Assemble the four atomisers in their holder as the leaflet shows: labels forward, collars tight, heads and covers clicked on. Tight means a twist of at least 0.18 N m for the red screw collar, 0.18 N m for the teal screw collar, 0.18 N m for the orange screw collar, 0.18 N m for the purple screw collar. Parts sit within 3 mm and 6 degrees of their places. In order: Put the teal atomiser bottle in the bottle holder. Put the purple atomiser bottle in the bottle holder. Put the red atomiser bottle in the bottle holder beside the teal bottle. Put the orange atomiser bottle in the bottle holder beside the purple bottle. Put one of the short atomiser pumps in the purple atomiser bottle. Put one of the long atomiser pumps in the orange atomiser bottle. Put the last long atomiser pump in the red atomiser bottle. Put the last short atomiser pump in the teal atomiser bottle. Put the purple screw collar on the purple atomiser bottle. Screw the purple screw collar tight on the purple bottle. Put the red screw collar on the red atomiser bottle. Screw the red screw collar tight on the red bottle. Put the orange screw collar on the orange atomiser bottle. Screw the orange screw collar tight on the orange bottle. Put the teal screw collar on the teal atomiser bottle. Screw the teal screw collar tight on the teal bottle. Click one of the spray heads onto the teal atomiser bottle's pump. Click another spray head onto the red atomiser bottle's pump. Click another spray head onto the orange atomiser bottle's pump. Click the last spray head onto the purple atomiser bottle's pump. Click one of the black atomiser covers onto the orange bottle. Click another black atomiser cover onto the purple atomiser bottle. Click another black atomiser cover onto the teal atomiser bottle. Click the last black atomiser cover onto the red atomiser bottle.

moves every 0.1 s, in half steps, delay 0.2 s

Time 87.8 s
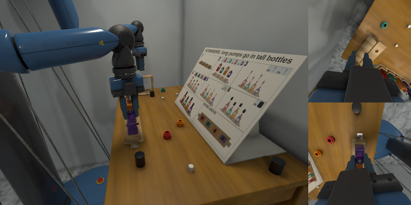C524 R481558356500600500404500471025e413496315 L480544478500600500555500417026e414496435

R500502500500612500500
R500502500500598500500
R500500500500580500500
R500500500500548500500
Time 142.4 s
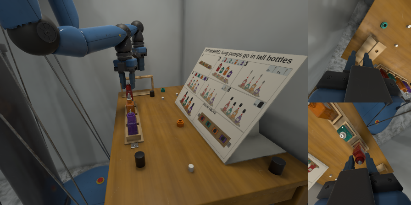C524 R471552415500600500404500527036e435493344 L480544478500600500555500417026e414496435

R500500500500436500500
R500500500500412500500
R500498500500398500500
R500498500500392500500
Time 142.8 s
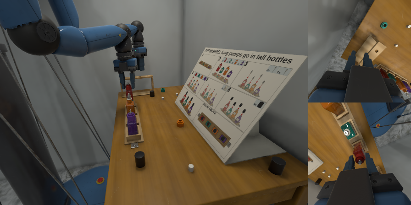C524 R471552415500600500400500502036e435493344 L480544478500600500555500417026e414496435

R498500501500390500500
R498500501500390500500
R500500500500390500500
R500500500500390500500
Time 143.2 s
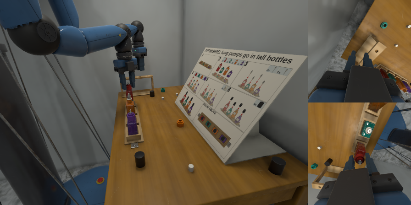C524 R470552415500600500430500429036e435493344 L480544478500600500555500417026e414496435

R499500498500392500500
R499500498500404500500
R500498500500422500500
R500498500500456500500
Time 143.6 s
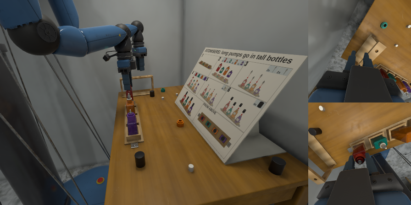C524 R470552415500600500506500400036e435493344 L480544478500600500555500417026e414496435

R500500500500486500500
hold
hold
R500498500500500500483
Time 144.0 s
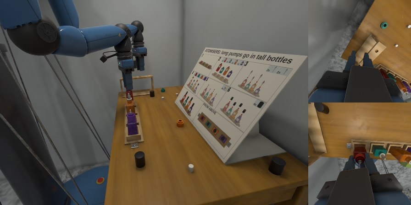C524 R470552415500600500542500409036e435493344 L480544478500600500555500417026e414496435

hold
hold
hold
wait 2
R500500500500506500500
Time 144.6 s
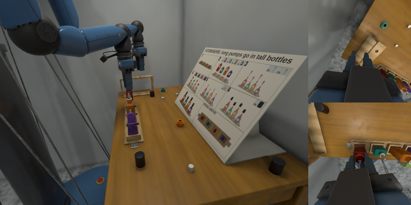C524 R470552415500600500542500409027e435493344 L480544478500600500555500417026e414496435

R500500500500534500500
R500500500500568500490
R500500500500592500500
R500500500500600500500
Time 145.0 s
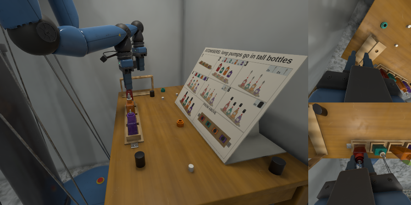C524 R470552415500600500532500405026e435493344 L480544478500600500555500417026e414496435

R499500498500576500500
R499500498500544500500
R500500500500530500500
R500500500500528500500
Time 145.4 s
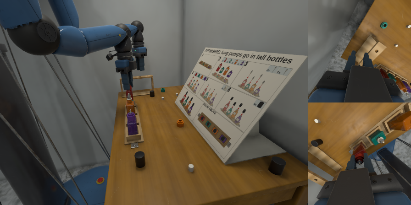C524 R470552415500600500467500406026e435493344 L480544478500600500555500417026e414496435

R500500500500526500500
R500500500500526500500
R500500500500528500500
R500500500500528500500
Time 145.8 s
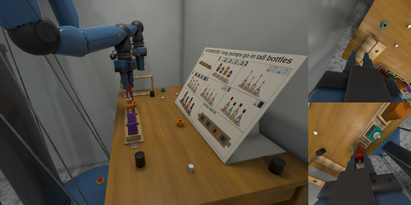C524 R470552415500600500447500415026e435493344 L480544478500600500555500417026e414496435

R500500500500528500500
R500500500500526500500
R499500498500520500500
R499500498500514500500
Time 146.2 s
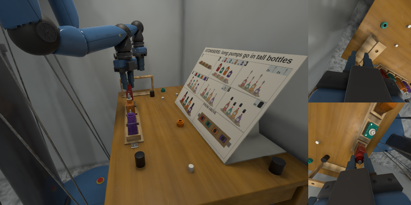C524 R471552415500600500430500429026e435493344 L480544478500600500555500417026e414496435

R500500500500510500500
R500500500500510500500
R500500500500510500500
R500500500500510500500
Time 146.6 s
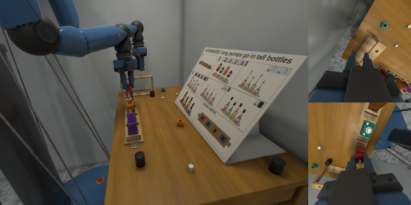C524 R470552415500600500422500437026e435493344 L480544478500600500555500417026e414496435

R500500500500498500500
hold
hold
hold
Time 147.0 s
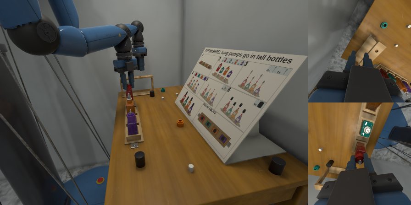C524 R471552415500600500420500440026e435493344 L480544478500600500555500417026e414496435

hold
R500500500500530500500
R500500500500560500500
R500500500500570500500
R500500500500570500500
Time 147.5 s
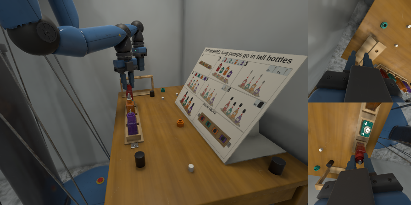C524 R470552415500600500416500446026e435493344 L480544478500600500555500417026e414496435

R500500500500570500500
R500500500500566500500
R500500500500544500500
hold
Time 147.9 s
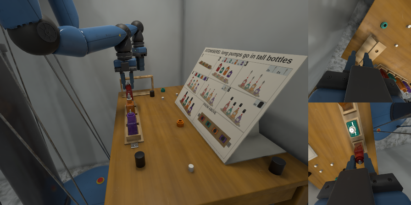C524 R471552415500600500400500495027e435493344 L480544478500600500555500417026e414496435

hold
hold
R500498500500500500515
hold
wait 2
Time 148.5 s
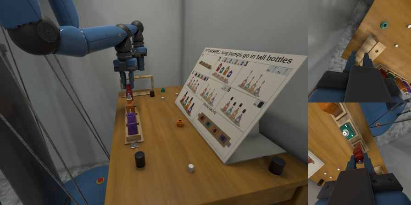C524 R471552415500600500401500514026e435493344 L480544478500600500555500417026e414496435

R499500498
hold
R500490500
R500470500
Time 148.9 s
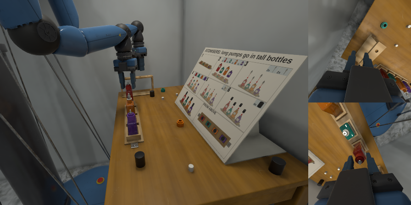C524 R471552415500600500401500514041e435493344 L480544478500600500555500417026e414496435

R505456496500488500500
R513452490500468500500
R527460482500448500500
R539472472500434500500
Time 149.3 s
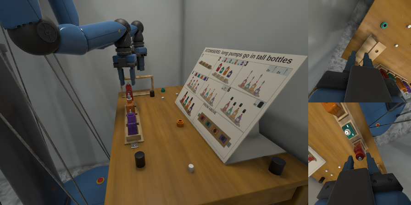C524 R471547415500600500401500511041e435493344 L480544478500600500555500417026e414496435

R548482463500426500500
R549492462500420500500
R548500463499416498500
R546506465499414498500
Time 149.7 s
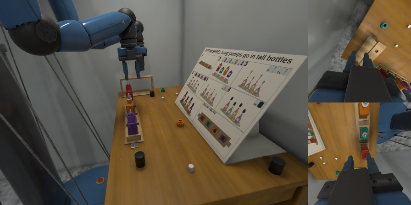C524 R479540409500600500407500464041e437494342 L480544478500600500555500417026e414496435

R543510464499414498500
R542512465499414498500
R540514467500414500500
R540514470500414500500
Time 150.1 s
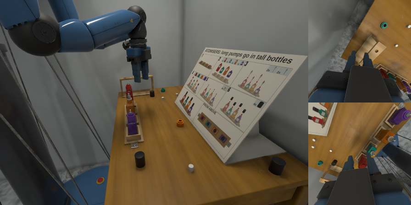C524 R489541401500600500448500415041e439494340 L480544478500600500555500417026e414496435

R537516469499414498500
R535518470499414498500
R535520470500414500500
R537520469500414500500
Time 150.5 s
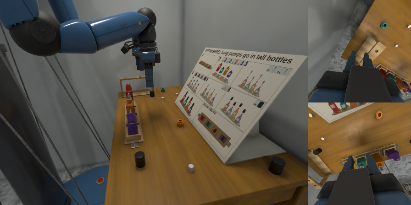C524 R498544394500600500511500401041e441494338 L480544478500600500555500417026e414496435

R537520469499414498500
R536522468499416498500
R537522469500416500500
R537522469500414500500
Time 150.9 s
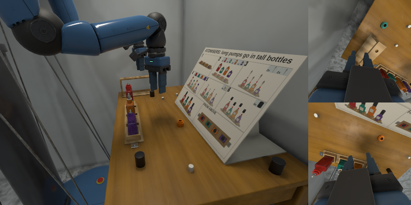C524 R506549387500600500570500428041e443493337 L480544478500600500555500417026e414496435

R537524466499414498500
R539528465499414498500
R540532467500416500500
R540536467502418499500
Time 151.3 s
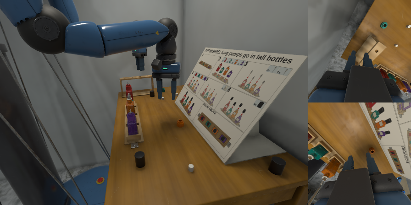C524 R514554380499600500599500486041e447492337 L480544478500600500555500417026e414496435

R532538470500428497500
R524540479499440498500
R515540486500454500500
R508532494500472500500
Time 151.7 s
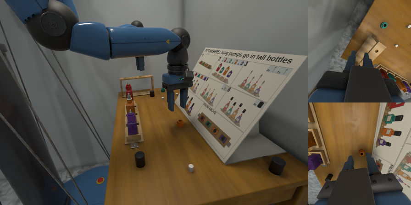C524 R523562372500600500589500545041e452491336 L480544478500600500555500417026e414496435

R500522497499486498500
hold
hold
R500500500
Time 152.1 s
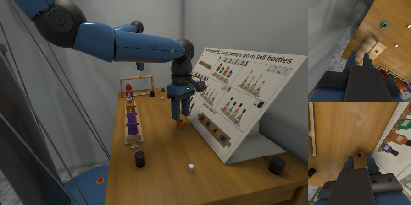C524 R525569371499600500576501565041e456490337 L480544478500600500555500417026e414496435

hold
hold
hold
R500518500
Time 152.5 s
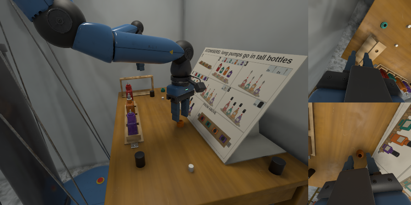C524 R525570371500600500576500565041e455490337 L480544478500600500555500417026e414496435

R500536500
R500534500
R500524500
R500514500
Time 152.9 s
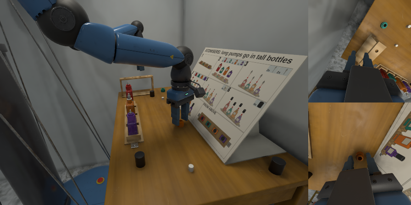C524 R525575371500600500576500565041e457489338 L480544478500600500555500417026e414496435

hold
hold
hold
R500500500500500500460
R500500500
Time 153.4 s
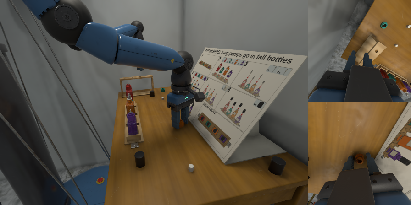C524 R525578371500600500576500565041e458488339 L480544478500600500555500417026e414496435

hold
hold
hold
hold
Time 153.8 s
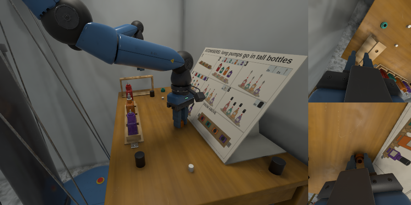C524 R525578371500600500576500565026e458488339 L480544478500600500555500417026e414496435

R498496501
R497478500500496500500
R493456500500488500500
R475436504500472500500
R456422506500456500500
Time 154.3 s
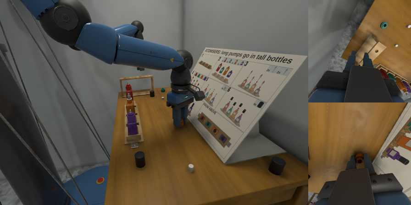C524 R525576371500600500575500566026e457489338 L480544478500600500555500417026e414496435

R439418506501442502500
R430420508500432503500
R428424508498428501500
R426426506501426502500
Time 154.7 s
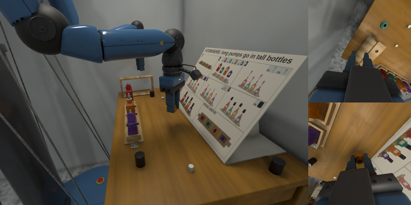C524 R516560372501600500551499586026e446493334 L480544478500600500555500417026e414496435

R422430504500426503500
R418434505498428501500
R416448506498436501500
R419466507500446503500
